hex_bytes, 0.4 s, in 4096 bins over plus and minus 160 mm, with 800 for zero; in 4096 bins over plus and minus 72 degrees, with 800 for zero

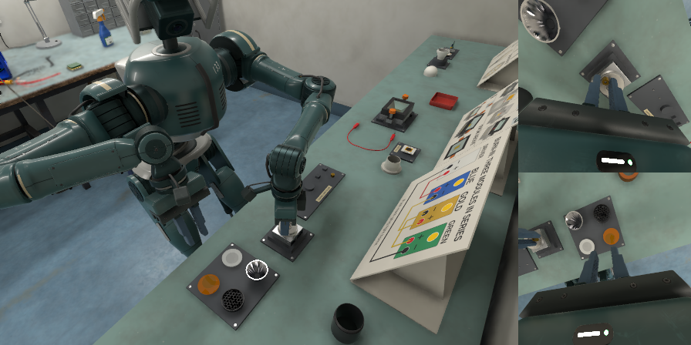R -149 513 394, 24 94 -24, -71 1 -70, 24. L 44 602 480, 0 100 0, 7 0 100, 16. Base. Camera 671, -2 66 75, 100 3 0

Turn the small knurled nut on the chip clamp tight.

800800800800800800C788028027F47FE7FD7F7EED800800800
